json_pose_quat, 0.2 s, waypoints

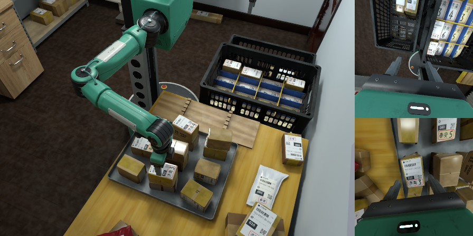R 368 -751 943, -1 0 -100, -11 99 0, 77. L 450 272 1047, 0 0 -100, -1 -100 0, 68. Base. Camera 628 -1222 1916, -24 57 -79, 92 38 0
{"right": {"position": [0.368, -0.751, 0.943], "rotation": [0.003, 0.053, -0.999, -0.001], "gripper": 0.077}, "left": {"position": [0.450, 0.272, 1.047], "rotation": [0.000, -1.000, 0.003, 0.001], "gripper": 0.068}, "base": [0.000, 0.000, 0.000]}

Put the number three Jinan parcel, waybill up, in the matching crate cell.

{"right": {"position": [0.367, -0.750, 0.934], "rotation": [0.003, 0.048, -0.999, -0.001], "gripper": 0.083}}
